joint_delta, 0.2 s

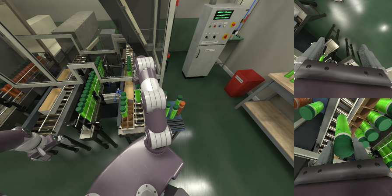R joints 32 39 20 70 8 43 -38, 509 -443 398, 16 2 -99, -2 100 2, 51. L joints 4 16 17 110 0 37 -4, 412 213 441, 0 0 -100, 0 100 0, 94. Torso joints 976. Base. Head -45 52. Camera -3 -55 1040, 43 -43 -79, -71 -71 0

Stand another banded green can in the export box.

R468578456407503558466490 L501499500502501500499500 B500500500
